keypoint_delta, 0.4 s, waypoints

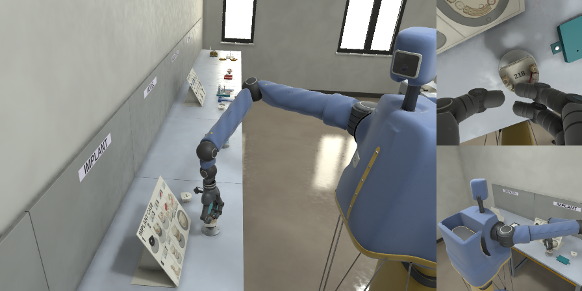R 11 1049 1311, 10 99 -3, 51 -2 86, 12, tips 0 -18 158, 15 16 160, -15 16 160. Base. Camera 1139, 2 45 89, 100 -4 0

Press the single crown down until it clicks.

R512500496497498493479502491t500499501i500501501m500500500 B500500500
